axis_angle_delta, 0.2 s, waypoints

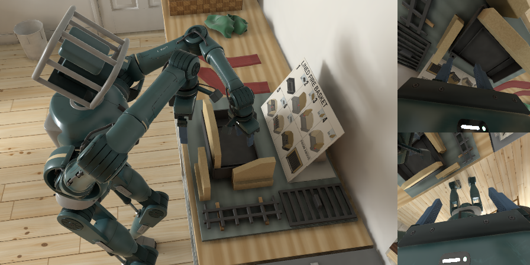R 346 -67 443, 0 0 -100, 0 -100 0, 110. L 517 102 218, 11 11 -99, -66 75 1, 50. Base. Camera 482 -799 1225, -9 67 -74, 99 13 -1

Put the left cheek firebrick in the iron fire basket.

right position: 0.0 0.0 0.0
left position: 2.6 -2.3 -1.2; rotation: -0.20 0.26 -0.94 14.8
